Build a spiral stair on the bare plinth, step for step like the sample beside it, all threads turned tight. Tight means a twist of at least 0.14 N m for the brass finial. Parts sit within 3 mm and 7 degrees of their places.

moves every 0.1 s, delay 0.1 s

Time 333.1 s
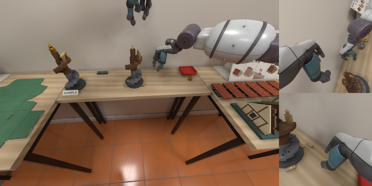C548 R527587393474596492469499595022t521528653i523588655m509554593e636531297 L497526388492598519433509426040t521483645i522401646m509446593e386504306

L499549510499517501500e493534505
L499553509499517501500e496536506
L499553509499516501500e497536505
L498555509499516502500e498535504
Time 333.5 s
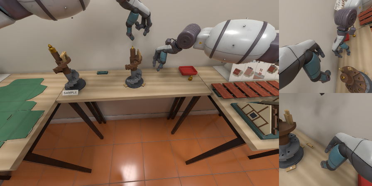C548 R527587393474596492469499595022t521528653i523588655m509554593e636531297 L497546392495598520417507445040t521483645i522401646m509446593e384519308

L499554510500516502500e503534506
L500553509500517501500e505534506
L499554509500517501500e507534506
L499553509500516501500e508533505
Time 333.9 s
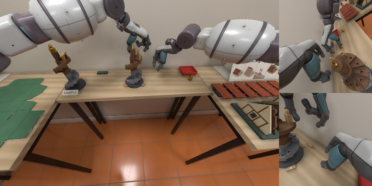C548 R527587393474596492469499595022t521528653i523588655m509554593e636531297 L496569396498598520406504467040t521483645i522401646m509446593e386533311

L499551508500515502500e510532505
L499543507500513502500e510527504
L499533506500511501500e508519503
L500521504500507500500e506513502
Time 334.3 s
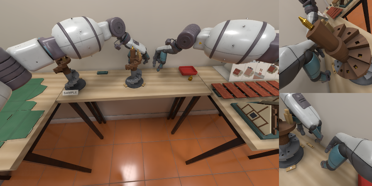C548 R527588393474596492469499595022t521528653i523588655m509554593e636531297 L496589400500598520401502488040t521483645i522401646m509446593e390544312

L500514502500504501500
L500506501501502501500
L500504500
hold
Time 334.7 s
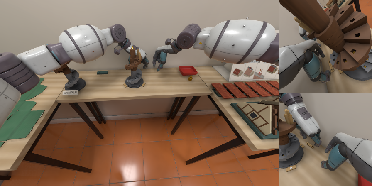C548 R527587393474596492469499595022t521528653i523588655m509554593e636531297 L496594401500598521400501494040t521483645i522401646m509446593e391547313

hold
hold
L499506500
L499513501
L499519501
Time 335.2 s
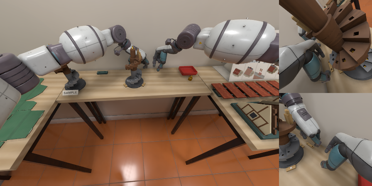C548 R527587393474596492469499595022t521528653i523588655m509554593e636531297 L496596401500598521400501494040t521483645i522401646m509446593e391548313

L499519500
L499516499
L500511500
L500505500
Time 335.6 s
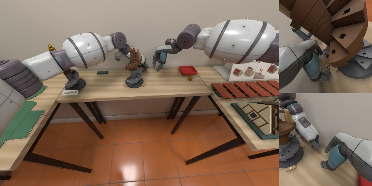C548 R527587393474596492469499595022t521528653i523588655m509554593e636531297 L496603401500598521400501493039t521483645i522401646m509446593e391552312

Lt501500500
L500505501500501499500
Lt502500500
hold
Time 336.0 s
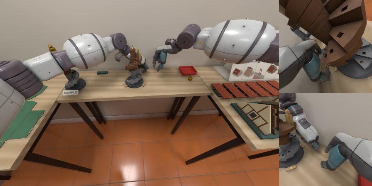C548 R527587393474596492469499595022t521528653i523588655m509554593e636531297 L495603401500598521400501494039t522483645i522401646m509446593e391552312

hold
L501507502t501497494i501503494e500500500
L501508503t502493489i502507489
L501508503t502495492i502504492
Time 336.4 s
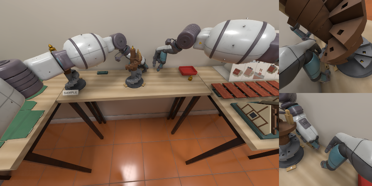C548 R527587393474596492469499595022t521528653i523588655m509554593e636531297 L496604401500598521400501494033t523479639i523405640m509446593e392551313

L500504502500499499500t501496494i501504495
Lt500500502i500501501
Lt499498503i500503501m500500498
Lt500498503m500501496
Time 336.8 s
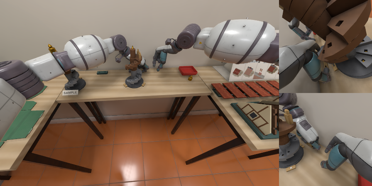C548 R527587393474596492469499595022t521528653i523588655m509554593e636531297 L496605402500598521400502493031t523477637i524407637m509446593e391552312

Lt500497499i500504498
L500501501m500500496
R500500500 L500493500m500500496
L500482500500499500500
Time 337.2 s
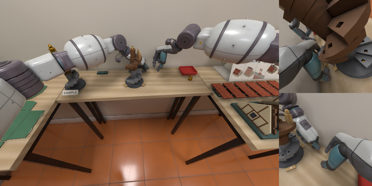C548 R527587393474596492469500595022t521528653i523588655m509554593e636531297 L496604402500598521400502493029t523477636i524408636m509446587e391552312

L500466499500495500500t500497499i500502499m500499497
L501455498499489500500t501496499i501503499e494472500
L501451497498484499500m500499497e492467499
R500499500500501500500 L501453497498482499500t501495499i501504499m500500497e493467498
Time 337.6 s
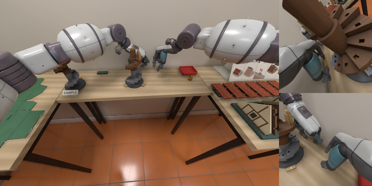C548 R527587393474596492469499595022t521528653i523588655m509554593e636531297 L496587401498598519402502479029t524476636i525408636m509445584e389541312

R499494499501503501500 L501455497498481499500i500505499m500500496e495468498
R498488496502505502500 L502454498499481499500e498467499
R496484489504509504500 L501455497499481499500t500495498m500499498e498469498
R492482482505513506500 L500454497498481499500m500499498e502468499
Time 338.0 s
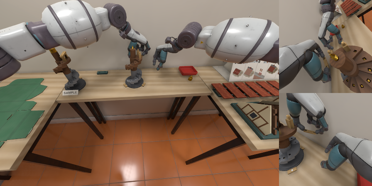C548 R526583391471596497476496597022t521528653i523588655m509554593e638529295 L496568400494599516412503453029t524476636i524408636m509445580e387528311

R487485475506516506500 L500456496498481499500e501468497
R484489471507516506500 L501459496499481499500e504468498
R481495468507516506500 L501467495499481499500
R480497467508516506500 L501471494499481499500
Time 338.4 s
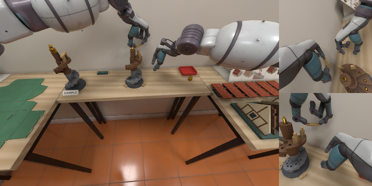C548 R519578381463592514500485599022t521528653i523588655m509554593e641531291 L496552398493599512429503430030t524476636i524408636m509444578e388516311

R479501464508516505500 L500479491499481499500
R478501464508516504500 L501483490499481499500
R477501464508517504500 L500487489499481499500e503482497
R478503465508516503500e472512527 L500490488499481499500e503482496
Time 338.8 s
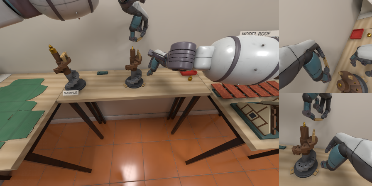C548 R511578366462586534525474593022t521528653i523588655m509554593e637537296 L496544393492599508451503413030t524476636i524408636m509444578e389508309

R481503470507514502500e470509528 L500493488500481498500e504485498
R484502477506511501500 L501495487500482498500e505487499
R489502484504507500500 L501499486500482499500e505488499
R493501490502504499500 L501500485500481499500
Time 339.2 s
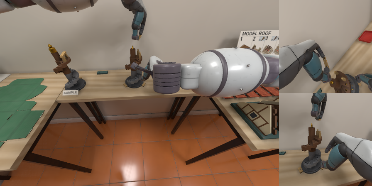C548 R504577357466581548541467585022t521528653i523588655m509554593e627540305 L496541388493600506477504403030t524476636i524408636m509444578e391502308

R497502495500503499500 L501503484499481499500
R499502498500502499500 L500504485499481499500
R499502499 L500506484500481499500
L501507485500482499500e508494502
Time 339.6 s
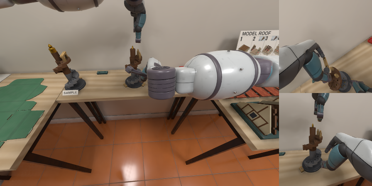C548 R503578355468581549543466584022t521528653i523588655m509554593e624541307 L496543381495600504506504400030t524476636i524408636m509444578e393499309

L501508486500484499500e508494502
L500510489500487499500
L500511493500492500500
L500512497499496501500
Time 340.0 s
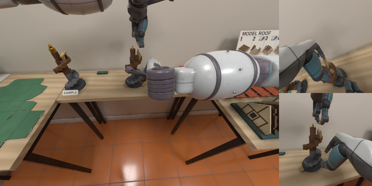C548 R503578355468581549543466584022t521528653i523588655m509554593e623541308 L496547376496600503524504403030t524476636i524408636m509444578e396499310

L501508499
L501504500
L500501500500500500500
hold
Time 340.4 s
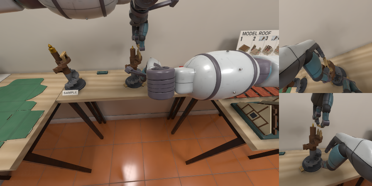C548 R503578355468581549543466584022t521528653i523588655m509554593e623541308 L496549376496600503526504403030t524476636i524408636m509444578e397500310

hold
L499503500500501498500
L499505500500502495500
L498506500500502495500
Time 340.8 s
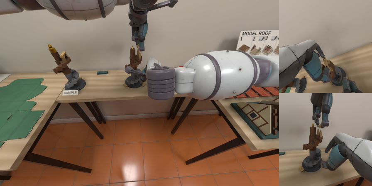C548 R503578355468581549543466584022t521528653i523588655m509554593e623541308 L496550376499600503524503403030t524476636i524408636m509444578e394501310

L498504501500502496500
L499503501499501497500
hold
L500501500500500499500
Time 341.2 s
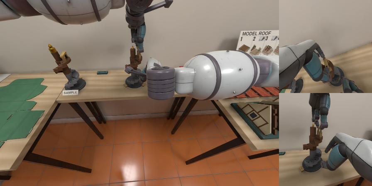C548 R503578355468581549543466584022t521528653i523588655m509554593e624541308 L496552376503600502523501403030t524476636i524408636m509444578e392504309

hold
L500500500
hold
hold
L500503500
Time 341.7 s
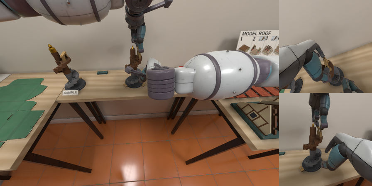C548 R503578355468581549543466584022t521528653i523588655m509554593e623541308 L496552376504600502523501403030t524476636i524408636m509444578e392504309

L500505501
L500504501
L500502500
hold
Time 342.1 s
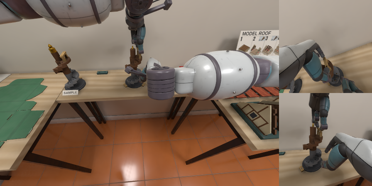C548 R503578355468581549543466584022t521528653i523588655m509554593e623541308 L496553376504600502523501403030t524476636i524408636m509444578e392505309

Lt499495499
hold
hold
hold
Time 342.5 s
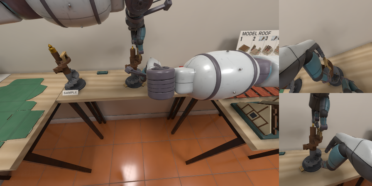C548 R503578355468581549543466584022t521528653i523588655m509554593e623541308 L496553376504600502523501403030t523476636i524408636m509444578e392505310

L500502501e502497500
L500503500
L500502500
hold
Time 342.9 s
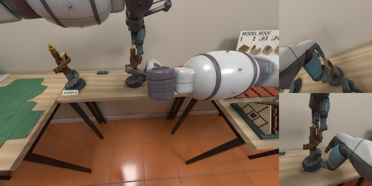C548 R503578355468581549543466584022t521528653i523588655m509554593e623541308 L496554376504600502523501403030t523476636i524408636m509444578e392504309

hold
hold
hold
L500501500t500497499i501503499
L500502500t500499500i500501500
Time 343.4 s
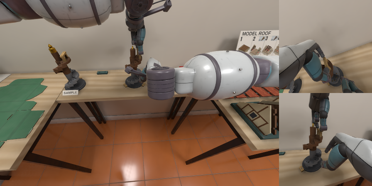C548 R503578355468581549543466584022t521528653i523588655m509554593e623541308 L496554376504600502523501403030t523476636i524408636m509444578e392505309

Lt500501501i500500501
Lt499501502i499499502
Lt497501502i499498503
Lt499501502i499498503
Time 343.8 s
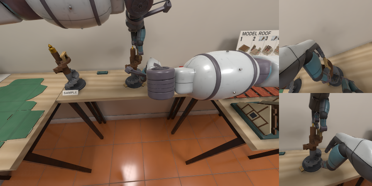C548 R503578355468581549543466584022t521528653i523588655m509554593e623541308 L496555376504600502523501403032t522478637i524407639m509444578e392505309

Lt498504507i499499505
Li499497506
hold
Lm500501502
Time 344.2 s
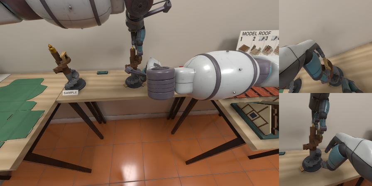C548 R503578355468581549543466584022t521528653i523588655m509554593e623541308 L496555376504600502523501403038t520482644i523403645m509444578e392505309

Lt501501500i500499500m500501507
L500498500t502501500m500502509
L500495500i500499500m500501509
L500489500m500500507
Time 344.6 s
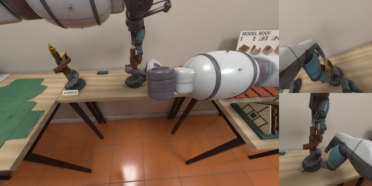C548 R503578355468581549543466584022t521528653i523588655m509554593e623541308 L496554376504600502523501403038t522482644i522402645m509446588e392504309

L500484500m500499505
L501485500
L501490500
L500495500
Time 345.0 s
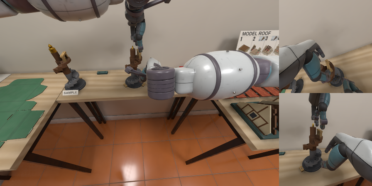C548 R503578355468581549543466584022t521528653i523588655m509554593e623541308 L496548377504600502523501403038t522482644i522402645m509445592e392502309

L500497500
hold
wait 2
Lt500501500i499499501
Lt501506504i499493505
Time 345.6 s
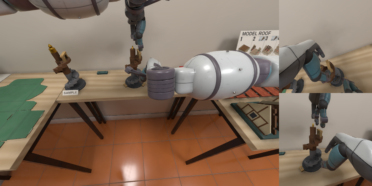C548 R503578355468581549543466584022t521528653i523588655m509554593e623541308 L496547376504600502523501403039t522483644i522401646m509445592e392502309

Lt503515508i499482508
Lt499523508i500479507
Lt499522504i501483503
Lt498515500i500487499
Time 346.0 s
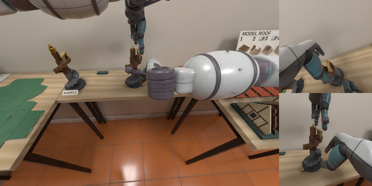C548 R503578355468581549543466584022t521528653i523588655m509554593e623541308 L496547376504600502523501403074t522506653i521378654m509445592e392502309

Lt499508498
Li500496499
Lt500501500
R502498501500499500500 Lt500494502i500503501
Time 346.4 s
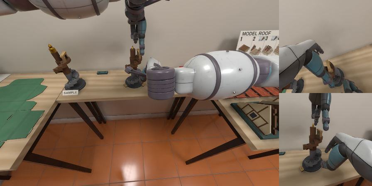C548 R503578355468581549543466584022t521528653i523588655m509554593e623541308 L496547376504600502523501403086t521514652i521370653m509445592e392502309

R508494503499497500500 Lt500491502i500506502
R517488507497495500500 Lt500489501i500509502
R528481513495491499500 Lt500489500i500510501
R537475518494488499500 Lt500491499i500510500
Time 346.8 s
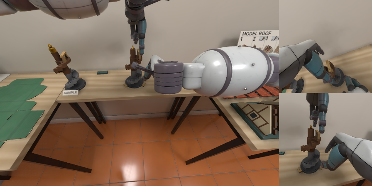C548 R510574358466583543536469588022t521528653i523588655m509554593e633537299 L496547376504600502523501403068t522501654i522381655m509445592e392502309

R542471519494486499500 Lt500491500i500510500
R543469520494485499500 Lt500490500i500510500
R543469521493485498500 Lt500489500i500510500
R543470521493486498500e527483460 L501501500500501500500t500489500i500510500
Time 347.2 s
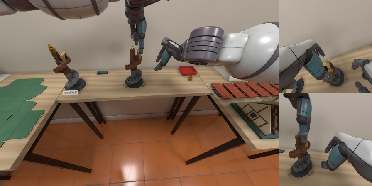C548 R527562365461588528516477596022t521528653i523588655m509554593e650530280 L496547376504600502523501403049t522489653i522394655m509445592e392502309

R543470521494486498500 L507501501500503500500t500490500i500511500
R543469521494486497500 L516503502500506501500t500491500i500511500e509498504
R543470521494485497500 L529505502500510501500t500491500i501511500e517499508
R542470521494485497500 L539507503500514500500t500491500i500505500e523504512
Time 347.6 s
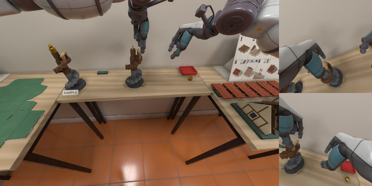C548 R544550373461592511495486599022t521528653i523588655m509554593e656525269 L503549377503600502514501401030t521477653i522407655m509445592e396502311

R541470521495486496500 L544510504500516500500t500498500i500505500e523509513
R541472521495486495500 L545513504500517500500t500497500e525509513
R540473520495486495500 L545516504500517500500t500499499i500504499
R536474519496487495500 L545518504501517500500t500500499i500502500
